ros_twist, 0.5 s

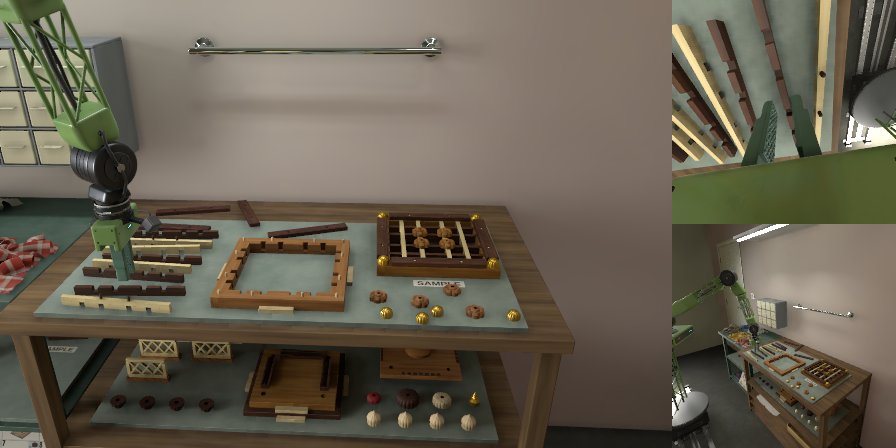R 827 12 52, 1 -1 -100, -78 -63 0, 20. Base. Camera 352 -943 625, 69 59 -42, 64 -76 -1

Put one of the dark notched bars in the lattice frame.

twist: {linear: {x: 0.001, y: -0.003, z: -0.060}, angular: {x: 0.00, y: 0.00, z: 0.00}}
gripper: {position: 0.020}
cmd_vel: {linear: {x: 0.000, y: 0.000}, angular: {z: 0.000}}
